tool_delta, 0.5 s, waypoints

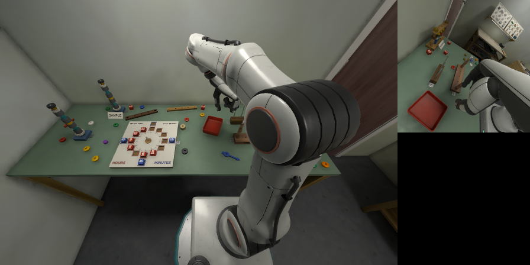R 135 430 516, -1 100 -1, 99 0 -17, 25, tips 21 35 177, 21 99 178, 9 62 105, -14 57 94, -30 55 84. Base. Head 0 50. Camera 1410, 0 77 64, 100 0 0

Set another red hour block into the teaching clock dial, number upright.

R500500500500500500499t500500500i499499500m500500500r500500500l500500500 B500370501 E501500
